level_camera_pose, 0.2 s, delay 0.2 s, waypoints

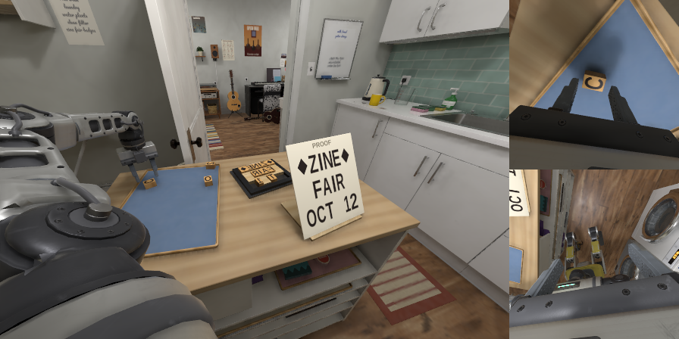R 299 -16 -21, 0 100 0, 71 0 -71, 110. L -410 359 538, 0 100 0, 77 0 64, 52. Base. Head 45 32. Camera 413, 0 52 85, 100 0 0
R575496245500600500571500429110 L398590384500600500577500564052 B500500500 E500500

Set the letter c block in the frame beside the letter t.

L397594384500600500576500565052 E496498
